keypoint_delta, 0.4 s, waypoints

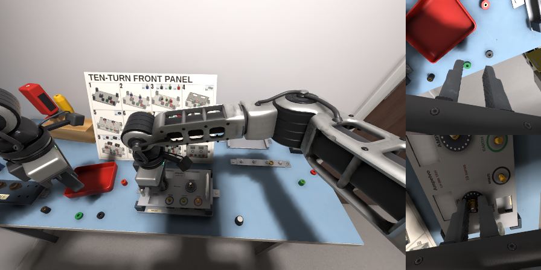R -119 418 213, 0 100 0, -5 0 -100, 14. L -311 343 180, 0 100 0, 76 0 -65, 28. Base. Head 0 46. Camera 475, 0 72 70, 100 0 0

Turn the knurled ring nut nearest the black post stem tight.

R500500500523500481477500519 L500500500500500500500500500 B500500500
